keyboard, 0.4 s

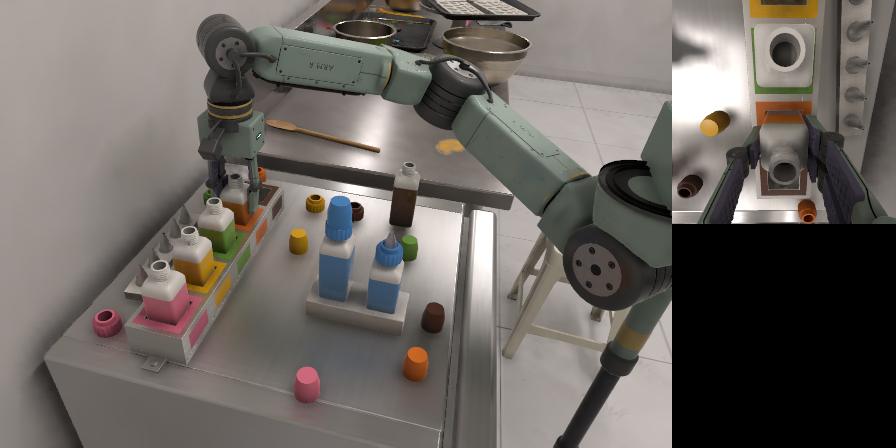R -140 454 688, -1 100 0, -97 -1 26, 41. Base. Camera 538, 3 58 81, 100 -5 0

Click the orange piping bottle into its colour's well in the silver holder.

> r12 x11
